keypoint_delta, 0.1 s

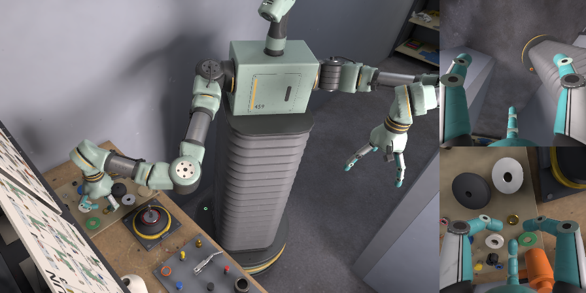R -340 892 622, 0 100 0, -6 0 -100, 37, tips 0 -27 132, 23 13 133, -22 13 133. L 493 668 637, 0 100 0, -99 0 -13, 142, tips 0 82 147, 71 -41 147, -71 -41 147. Base. Camera 929, 4 69 72, 100 -5 0

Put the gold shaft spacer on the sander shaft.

R500524500501500505500500496t500500500i500500500m500500500 L500500500 B500500500
